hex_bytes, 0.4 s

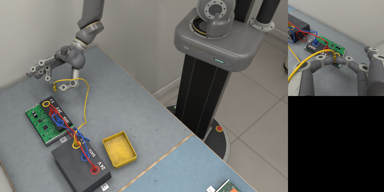R -347 740 657, -51 55 -66, -85 -24 47, 4, tips 0 -18 159, 30 96 176, 0 9 161, -30 96 176. Camera 1701, 1 77 63, 100 -1 0

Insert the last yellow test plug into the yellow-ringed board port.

76984E8BB68B7FBC17FFF80080E8018008008008007E7800800800800
